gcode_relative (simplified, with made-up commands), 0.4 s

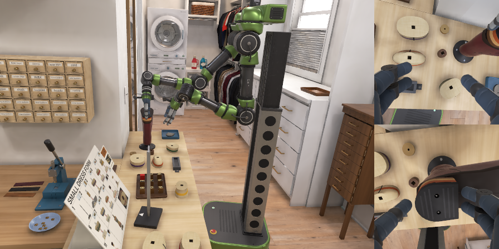R 641 27 238, 0 -1 -100, 19 -98 1, 68, tips 0 -43 145, 12 42 146, -12 41 147. L 492 159 267, 45 -7 -89, 23 -95 19, 67, tips 0 43 145, 12 -42 147, -12 -42 147. Base. Camera 254 1651 770, 7 -94 -33, -99 -9 5

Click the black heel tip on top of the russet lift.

T1 G91 G1 X-6.3 Y-3.0 Z19.0 A1.7 B-3.7 C0.5 S67.6
T2 G91 G1 X0.0 Y0.0 Z0.0 A0.0 B0.0 C0.0 S68.1
